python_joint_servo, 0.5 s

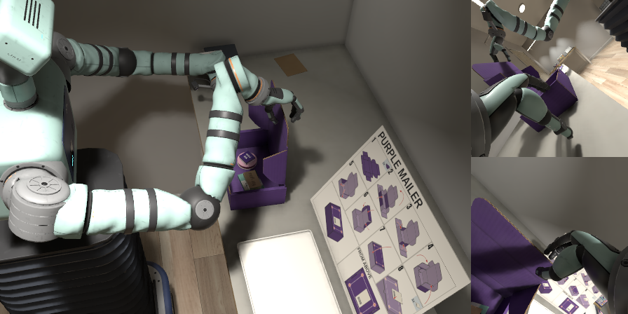R joints 74 15 -32 88 62 -126 95, 588 -9 1124, 18 0 -98, 98 -4 18, 28, tips 13 18 104, 18 59 105, 3 59 105. L joints 33 44 -22 72 148 -91 -60, 482 210 902, 3 -56 -83, -3 83 -56, 81, tips 13 10 103, 18 -85 105, 4 -90 105. Torso joints 284. Base. Camera 305 -824 1956, 13 65 -75, 98 -20 0
right.servo_j([1.288, 0.270, -0.566, 1.533, 1.075, -2.193, 1.662])
right.gripper.move(0.028)
right.move_thumb(0.013, 0.018, 0.104)
right.move_index(0.018, 0.059, 0.105)
right.move_middle(0.003, 0.059, 0.105)
left.servo_j([0.571, 0.771, -0.384, 1.260, 2.580, -1.580, -1.055])
left.gripper.move(0.081)
left.move_thumb(0.013, 0.010, 0.103)
left.move_index(0.018, -0.085, 0.105)
left.move_middle(0.004, -0.090, 0.105)
torso.move(0.284)
base.move(0.000, 0.000, 0.000)

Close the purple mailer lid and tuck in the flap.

right.servo_j([1.289, 0.269, -0.565, 1.531, 1.076, -2.193, 1.662])
right.gripper.move(0.012)
right.move_thumb(0.013, 0.026, 0.105)
right.move_index(0.018, 0.050, 0.105)
right.move_middle(0.003, 0.050, 0.105)
left.servo_j([0.573, 0.772, -0.394, 1.260, 2.559, -1.574, -1.053])
left.gripper.move(0.070)
left.move_index(0.018, -0.074, 0.107)
left.move_middle(0.004, -0.085, 0.106)
